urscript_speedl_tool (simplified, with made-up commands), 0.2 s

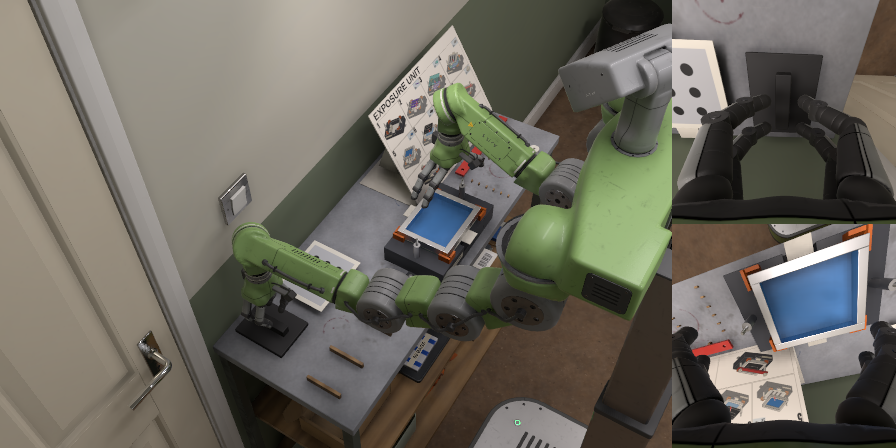R 170 1408 1309, -1 100 0, -76 -1 -65, 126, tips 18 -96 131, 18 96 133, -18 95 133, -18 -96 133. L -263 1486 1006, 0 100 1, -56 1 -83, 29, tips 18 23 147, 18 -22 146, -18 -23 146, -18 23 146. Base. Camera 1562, -6 76 65, 100 7 0

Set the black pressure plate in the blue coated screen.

right: speedl(in_tool([-0.107, -0.208, -0.047, -0.01, -0.01, 1.15]), a=5)
right: rq_move(0)
right: set_thumb([0.000, 0.000, 0.000])
right: set_index([0.000, 0.000, 0.000])
right: set_middle([0.000, 0.000, 0.000])
right: set_ring([0.000, 0.000, 0.000])
left: speedl(in_tool([0.000, 0.000, 0.000, 0.00, 0.00, 0.00]), a=5)
left: rq_move(197)
left: set_thumb([0.000, 0.000, 0.000])
left: set_index([0.000, 0.000, 0.000])
left: set_middle([0.000, 0.000, 0.000])
left: set_ring([0.000, 0.000, 0.000])
set_base([0.000, 0.000, 0.00])
